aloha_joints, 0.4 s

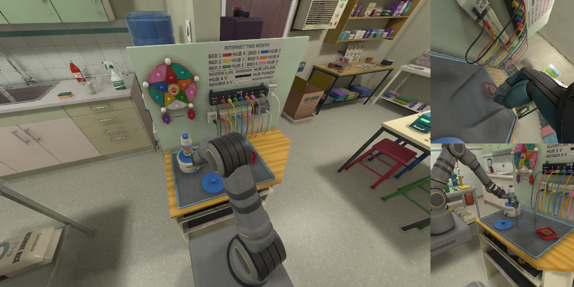R joints -12 32 0 113 -83 57 138, 515 -69 151, 18 -35 -92, 42 -82 39, 0, tips 12 33 104, 17 43 105, 3 45 105. Torso joints 571. Base. Head -18 44. Camera 18 133 767, 68 -22 -69, -31 -95 0
[-0.208, 0.553, -0.003, 1.968, -1.442, 0.998, 2.410, 0.00, 0.012, 0.033, 0.104, 0.017, 0.043, 0.105, 0.003, 0.045, 0.105, 0.571, 0.000, 0.000, 0.000, -0.315, 0.768]

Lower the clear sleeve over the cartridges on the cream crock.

[-0.204, 0.446, 0.006, 1.985, -1.396, 1.014, 2.310, 0.00, 0.015, 0.049, 0.097, 0.017, 0.032, 0.100, 0.003, 0.039, 0.101, 0.571, 0.000, 0.000, 0.000, -0.313, 0.768]
